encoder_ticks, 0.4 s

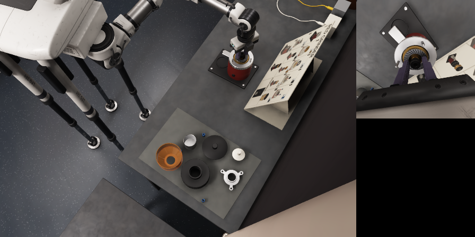R joints -72 103 95 88 -103 -85 -154, 740 261 153, 0 0 -100, 65 76 0, 31. Torso joints 639. Base. Camera 834 -534 1324, -20 33 -92, 94 34 -8
1232,3219,3131,3050,875,1078,290,31,639,0,0,2048

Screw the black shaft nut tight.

1232,3218,3131,3050,875,1078,290,0,639,0,0,2048
